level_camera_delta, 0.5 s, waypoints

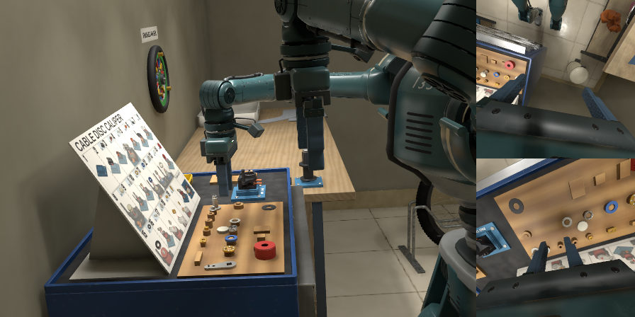R -58 380 1173, 0 100 1, -18 1 -98, 33. L 87 203 771, 0 100 0, 1 0 -100, 110. Base. Camera 466, -2 26 97, 100 8 0

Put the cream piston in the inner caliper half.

R491526433499487500500 L500500500 B499500500
